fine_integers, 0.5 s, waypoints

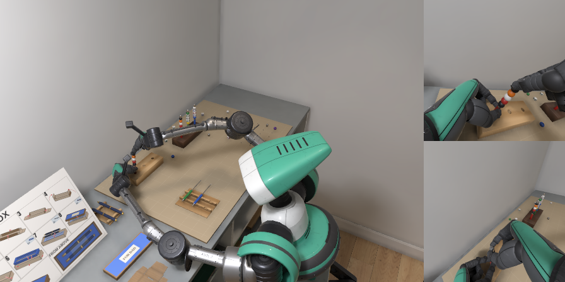R 739 -110 170, 57 15 -81, 26 -97 0, 2, tips 15 34 124, 16 57 126, 7 45 63, -10 43 56, -22 42 50. L 750 -102 79, -15 -86 -49, -98 18 0, 0, tips 16 -36 124, 16 -54 125, 6 -45 63, -10 -43 56, -22 -42 51. Base. Camera 10 905 1092, 29 -76 -58, -93 -36 1
73919,-10988,16989,-28889,-3843,-9381,186,1495,3427,12412,1601,5727,12576,673,4499,6278,-992,4279,5577,-2188,4174,5049,74955,-10181,7858,14129,-16879,8209,0,1551,-3613,12389,1623,-5440,12526,617,-4486,6260,-1040,-4321,5574,-2225,-4180,5052,0,0,0

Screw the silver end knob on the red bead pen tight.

74098,-11239,16918,-23996,-13122,-7722,1120,1491,2791,12426,1496,6443,12582,673,4400,6528,-992,4180,5827,-2188,4124,5248,74972,-10309,7853,14243,-17011,8119,0,1915,-6111,11301,2104,-3162,11362,614,-4482,6239,-981,-4197,5629,-2185,-4181,5042,-29,-78,-3
